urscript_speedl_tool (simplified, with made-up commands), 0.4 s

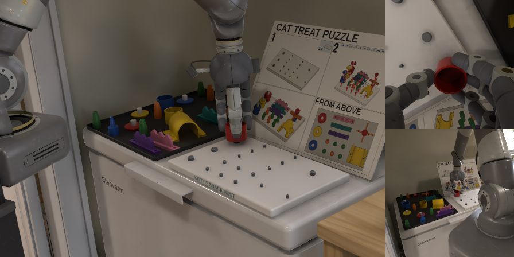R 52 522 1426, 0 100 0, 2 0 100, 43, tips 0 -33 175, 30 12 177, 0 33 178, -30 14 178. Base. Camera 591, -3 35 94, 100 9 0

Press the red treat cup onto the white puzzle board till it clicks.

speedl(in_tool([-0.001, -0.002, 0.024, 0.00, 0.00, 0.00]), a=5)
rq_move(208)
set_thumb([0.000, 0.000, 0.000])
set_index([0.000, 0.000, 0.000])
set_middle([0.000, 0.000, 0.000])
set_ring([0.000, 0.000, 0.000])
set_base([0.000, 0.000, 0.000])
